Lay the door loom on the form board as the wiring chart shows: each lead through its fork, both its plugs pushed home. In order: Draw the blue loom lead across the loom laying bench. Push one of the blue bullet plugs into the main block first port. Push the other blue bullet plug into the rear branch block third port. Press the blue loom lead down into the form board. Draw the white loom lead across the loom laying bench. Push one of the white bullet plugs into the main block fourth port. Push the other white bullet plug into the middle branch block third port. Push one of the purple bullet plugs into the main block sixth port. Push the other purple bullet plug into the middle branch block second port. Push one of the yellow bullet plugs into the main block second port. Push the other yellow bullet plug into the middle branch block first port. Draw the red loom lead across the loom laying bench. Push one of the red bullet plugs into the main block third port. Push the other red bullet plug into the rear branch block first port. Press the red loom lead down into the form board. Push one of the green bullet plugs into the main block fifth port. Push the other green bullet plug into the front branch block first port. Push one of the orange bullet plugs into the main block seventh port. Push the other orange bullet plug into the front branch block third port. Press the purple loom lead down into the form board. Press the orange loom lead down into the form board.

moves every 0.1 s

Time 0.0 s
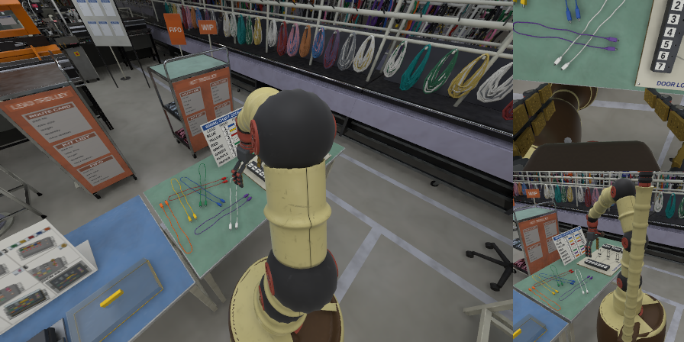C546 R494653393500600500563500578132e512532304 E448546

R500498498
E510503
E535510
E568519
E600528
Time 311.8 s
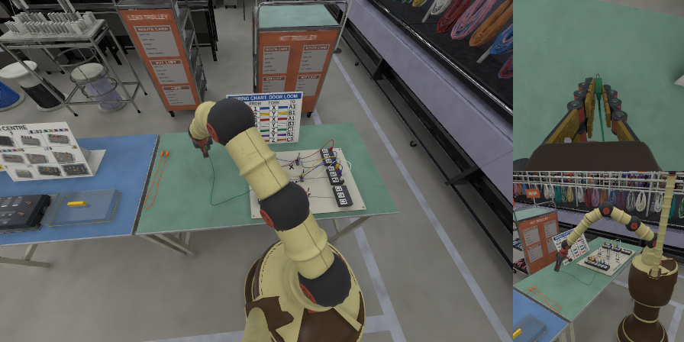C557 R430703424487591539595499532011e487572332 E487557

R511466491487507497500
R522461485486515497500
R535460480487524498500
R544466475488530498500
R550472472491534499500
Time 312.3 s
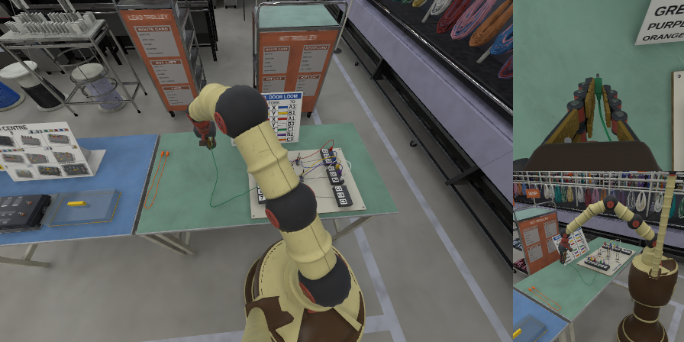C557 R445687415500598521600500497011e494561328 E487557

R553475471492536500500
R555477470494537501500
R557478469496537500500
R557478467501537498500
R557478465505537495500
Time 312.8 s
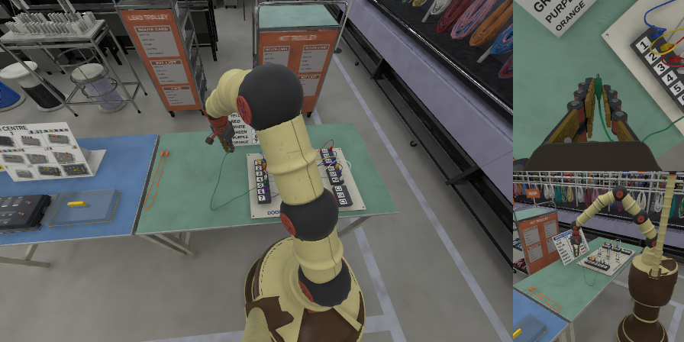C557 R471676399510599514578501438011e507546318 E487557

R557480463509537490500
R558481464511536485500
R560484467510533482500
R563488472508530481500
R566499481505526484500
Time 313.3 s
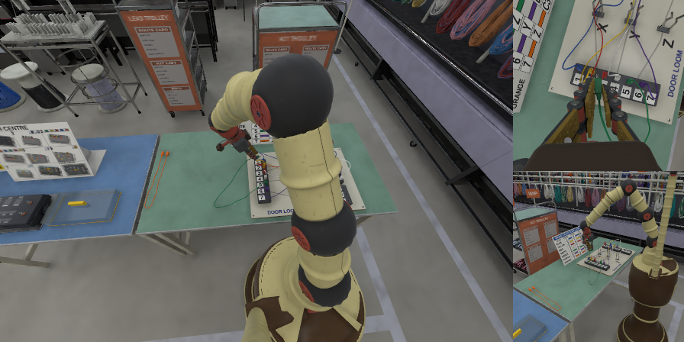C557 R501669384543589515532500405011e513537307 E487557

R566510490503521488500
R564521496502515492500
R562527497502511493500
R560527491501506495500
R558523484
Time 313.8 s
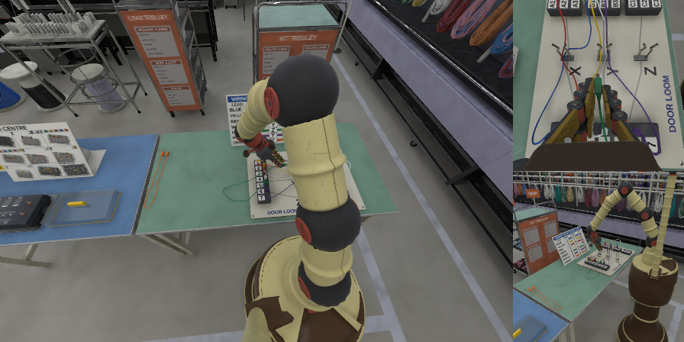C557 R532681379556583505511499401011e518541314 E487557

R553516474501497499500
R548512466501493500500
R543507463501492500500
R542505465501494500500
R540504471501496500500
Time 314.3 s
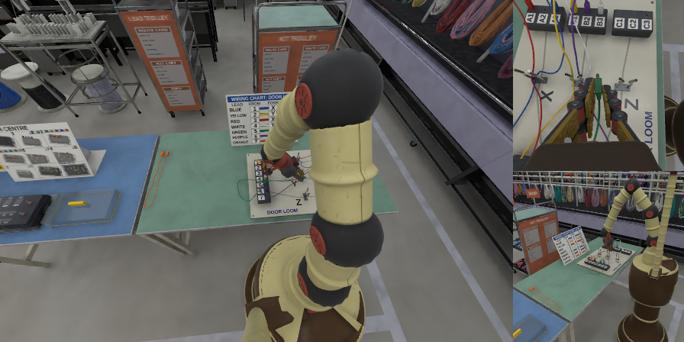C557 R554687363554583513521501402011e528537309 E487557

R537503475502497500500
R533501478503498500500
R529500479503499500500
R522499484503499500500
R514499489
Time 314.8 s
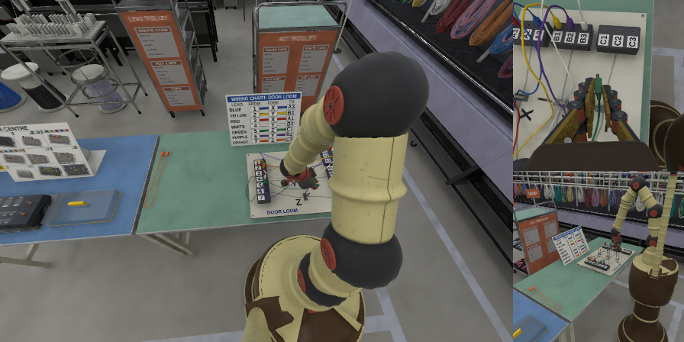C557 R568688354553583518524506403011e536534302 E487557

R506499494501500500500
R502499498
hold
hold
hold
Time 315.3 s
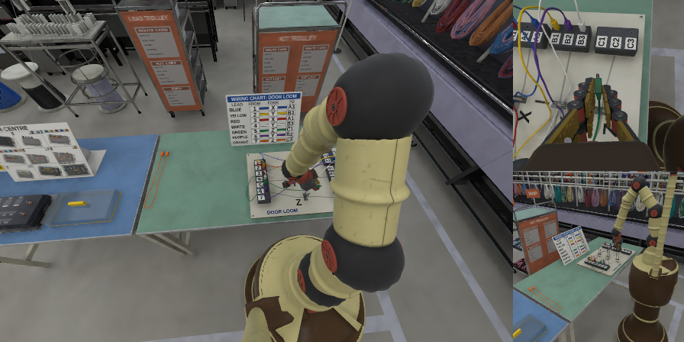C557 R569688353553583518524506403011e537534300 E487557

hold
hold
R500498499
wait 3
R503503500
R506508500
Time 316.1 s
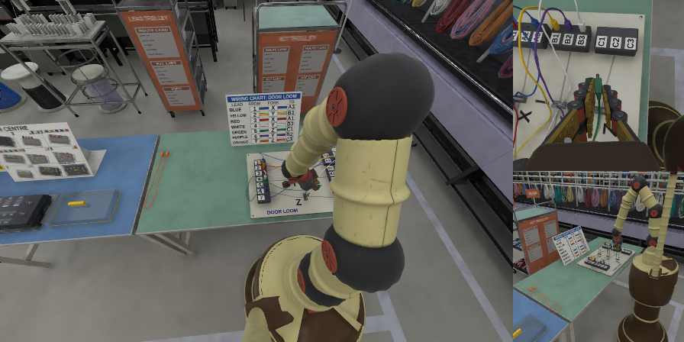C557 R569688353553583518524506403011e537534301 E487557

R509515501501499501500
R512519501
R514522501
R515523501502500500500
R516524503
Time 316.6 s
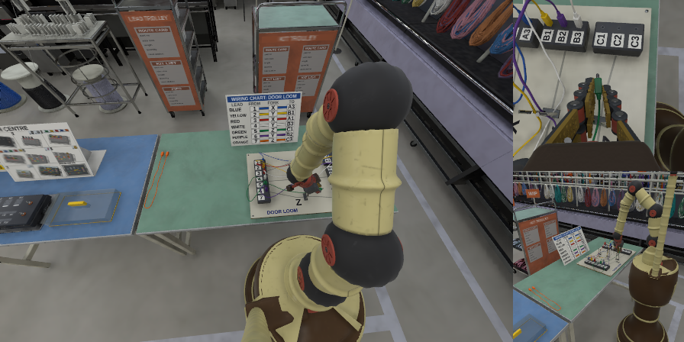C557 R575699354553583520525507403011e540542309 E487557

R519522503
R525513504
R532503504500500501500
R537491504498501505500
R538485502496502509500
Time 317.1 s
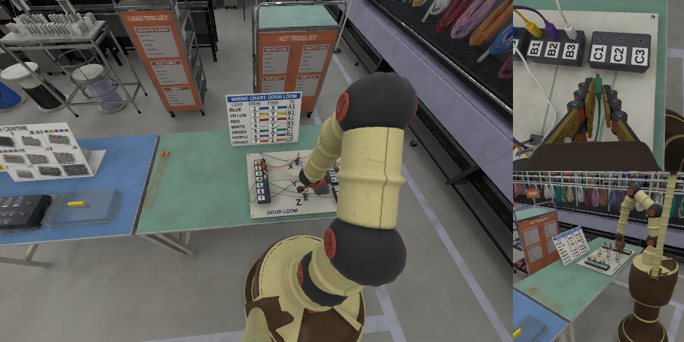C557 R588704356550584519524507403011e550546312 E487557

R530483501495502511500
R519487500495502512500
R512489501495503512500
R511490500496503512500
R512491500496503513500e518496495
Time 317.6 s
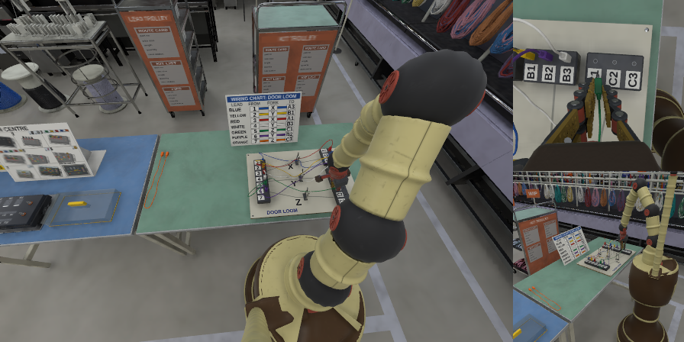C557 R599698357531594510518504402011e562537309 E487557

R514493499496503513500e517500494
R514493500497503513500
R515493501497503514500
R516495501497503515500
R521495500496505519500
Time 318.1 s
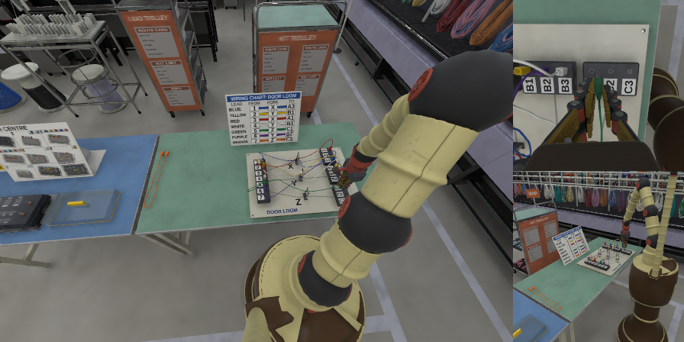C557 R606695357509600503512502401011e572537307 E487557

R526494501496506524500
R531495502497506528500
R534497504498506528500
R537501505499505527500
R538505506499503526500
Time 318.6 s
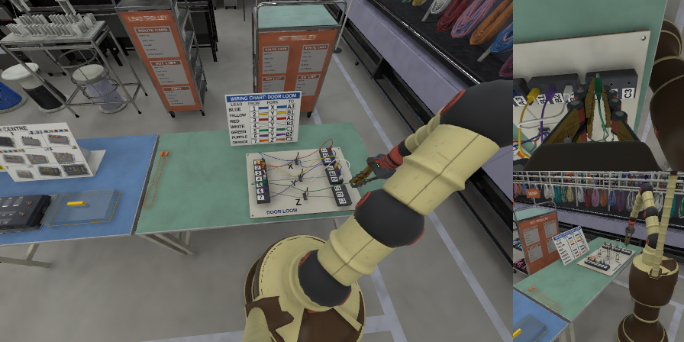C557 R622694359464593500501501400011e596551310 E487557

R535509505499503527500
R529509504499503528500
R507505501500503527500
R485501498501503524500
R471498497500503518500
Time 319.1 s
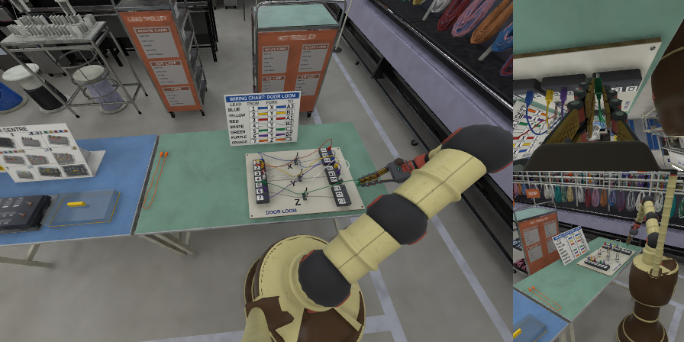C557 R630697361426567504496501400011e619577314 E487557

R470497496500502512500
R474497497500501508500
R479497497500501506500
R485498497500501505500
R490498498
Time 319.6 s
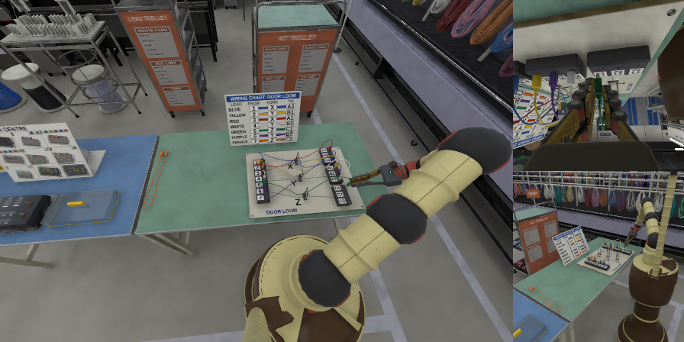C557 R619697361417555506493500400011e620579315 E487557

R495498498
hold
hold
R499498499
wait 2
R498498499
